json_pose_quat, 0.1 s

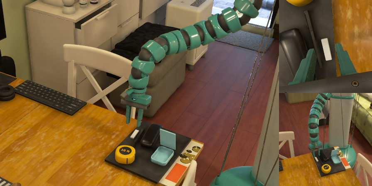R 692 -207 89, 19 13 -97, 52 -86 -1, 36. Camera 1565 957 1167, -51 -67 -54, -81 59 4
{"arm": {"position": [0.692, -0.207, 0.089], "rotation": [0.037, -0.957, -0.266, -0.109], "gripper": 0.036}}

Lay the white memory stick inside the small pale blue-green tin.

{"arm": {"position": [0.698, -0.214, 0.082], "rotation": [0.021, -0.959, -0.272, -0.077], "gripper": 0.028}}
